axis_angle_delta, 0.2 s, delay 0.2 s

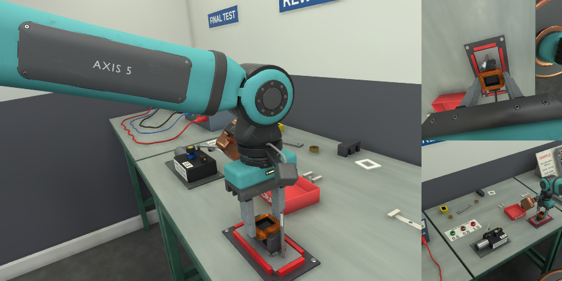R 427 -150 54, 0 0 -100, -97 24 0, 48. Camera 129 -408 357, 58 74 -34, 75 -65 -12

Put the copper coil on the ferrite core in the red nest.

position: 0.1 0.0 -1.7; gripper: 3.9
